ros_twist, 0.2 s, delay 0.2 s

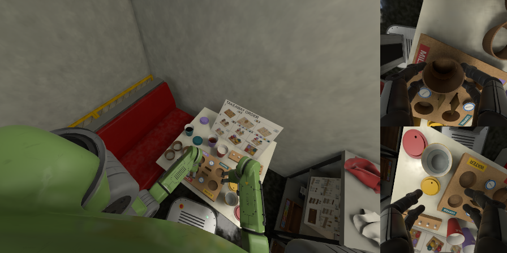R 332 -150 157, 0 0 -100, -16 99 0, 81, tips 19 -49 146, 18 49 146, -18 49 147, -18 -49 147. L 349 91 67, 0 0 -100, 99 11 0, 64, tips 19 39 146, 18 -40 147, -18 -41 147, -18 40 147. Base. Camera 100 24 932, 55 19 -82, 33 -95 0

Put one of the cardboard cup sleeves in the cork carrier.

right_twist: {linear: {x: 0.000, y: 0.000, z: 0.000}, angular: {x: 0.00, y: 0.00, z: 0.00}}
right_gripper: {position: 0.082}
right_thumb: {thumb_x: 0.000, thumb_y: 0.000, thumb_z: 0.000}
right_index: {index_x: 0.000, index_y: 0.000, index_z: 0.000}
right_middle: {middle_x: 0.000, middle_y: 0.000, middle_z: 0.000}
right_ring: {ring_x: 0.000, ring_y: 0.000, ring_z: 0.000}
left_twist: {linear: {x: 0.000, y: 0.000, z: 0.000}, angular: {x: 0.00, y: 0.00, z: 0.00}}
left_gripper: {position: 0.069}
left_thumb: {thumb_x: 0.000, thumb_y: 0.010, thumb_z: 0.001}
left_index: {index_x: 0.000, index_y: -0.011, index_z: 0.001}
left_middle: {middle_x: 0.000, middle_y: -0.011, middle_z: 0.000}
left_ring: {ring_x: 0.000, ring_y: 0.011, ring_z: 0.001}
cmd_vel: {linear: {x: 0.000, y: 0.000}, angular: {z: 0.00}}
